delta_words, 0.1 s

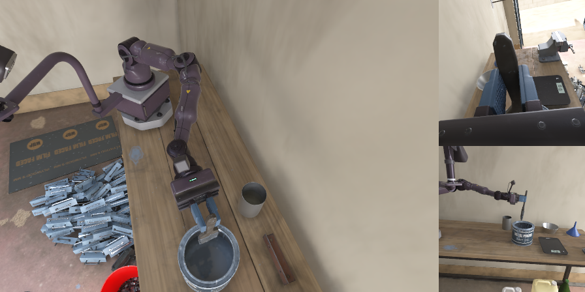R 6 466 166, 42 6 -90, -91 1 -42, 20. Camera 800, 5 79 61, 100 -6 0

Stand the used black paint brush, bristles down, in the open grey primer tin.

R right 1 down 5 near 11 tipnear 1 close 7
